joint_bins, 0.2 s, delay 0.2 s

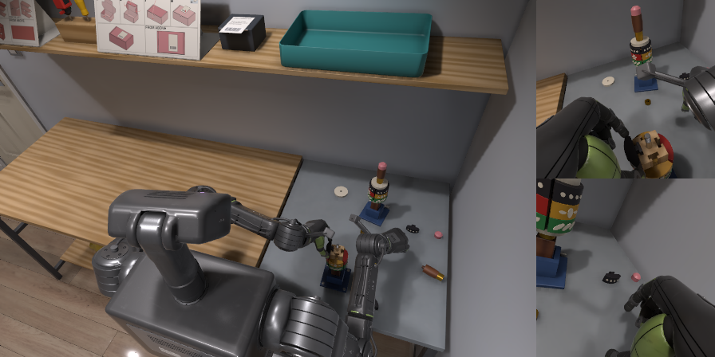R joints 11 16 0 99 -12 -70 51, 532 -360 832, 24 0 -97, 70 -70 17, 35, tips 15 12 124, 15 82 125, 6 44 74, -10 40 66, -21 39 60. L joints 70 -1 -91 103 28 -87 116, 399 -177 950, 2 -39 -92, -100 -9 1, 28, tips 15 -15 124, 15 -74 126, 6 -43 73, -10 -40 65, -21 -39 58. Torso joints 463. Base. Camera -191 -303 1889, 62 31 -72, 34 -93 -11

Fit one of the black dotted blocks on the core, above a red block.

128 128 128 128 128 128 128 94 128 128 128 128 128 128 128 128 128 128 128 128 128 128 128 129 128 126 128 128 130 130 68 128 128 128 128 128 128 128 128 128 128 128 128 128 128 128 128 128 128 128
